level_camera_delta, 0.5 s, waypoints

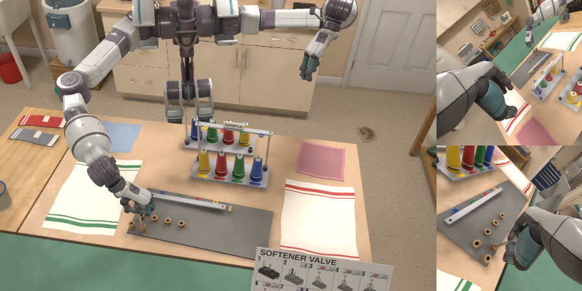R -287 1242 912, -11 99 -8, 99 11 -7, 0, tips 24 41 133, 28 68 135, 9 54 90. L 368 867 1316, 0 100 0, 54 0 84, 46, tips 21 -25 153, 34 -91 155, 9 -91 154. Base. Camera 1372, 1 69 72, 100 -1 0

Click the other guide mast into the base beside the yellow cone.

R503449505500500500500t501506498i501496498m500500494 L500500500500500500501t500500500i500500500m500500500 B500500500
